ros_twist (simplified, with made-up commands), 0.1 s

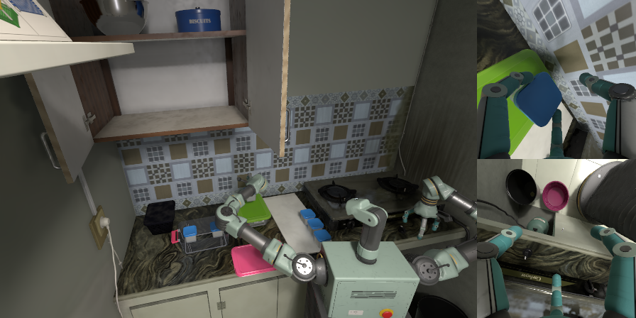R 325 -400 1014, 0 0 -100, 0 100 0, 118, tips 0 -67 147, 58 34 146, -58 34 146. L 643 418 1067, 79 22 -57, 55 15 82, 83, tips 0 49 146, 44 -24 147, -43 -24 147. Base. Camera -636 398 1864, 90 6 -43, 4 -100 -4

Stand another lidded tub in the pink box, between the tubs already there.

right_twist: {linear: {x: 0.000, y: 0.000, z: 0.000}, angular: {x: 0.00, y: 0.00, z: 0.00}}
right_gripper: {position: 0.118}
right_thumb: {thumb_x: 0.000, thumb_y: 0.000, thumb_z: 0.000}
right_index: {index_x: 0.000, index_y: 0.000, index_z: 0.000}
right_middle: {middle_x: 0.000, middle_y: 0.000, middle_z: 0.000}
left_twist: {linear: {x: -0.133, y: 0.189, z: -0.006}, angular: {x: 0.00, y: 0.00, z: 0.00}}
left_gripper: {position: 0.068}
left_thumb: {thumb_x: 0.000, thumb_y: 0.000, thumb_z: 0.000}
left_index: {index_x: 0.000, index_y: 0.000, index_z: 0.000}
left_middle: {middle_x: 0.000, middle_y: 0.000, middle_z: 0.000}
cmd_vel: {linear: {x: 0.000, y: 0.000}, angular: {z: 0.00}}
